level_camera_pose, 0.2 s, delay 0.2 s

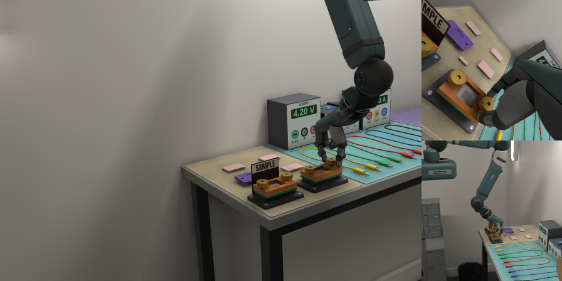R 258 376 1028, 5 100 5, -51 -1 86, 16, tips 15 25 124, 15 68 125, 7 43 72. Camera 430, -2 29 96, 100 8 0
R565594507505600505449499586016t500500500i500500500m500500500

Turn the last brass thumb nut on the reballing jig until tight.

R562594506500600500454500589015m500500502
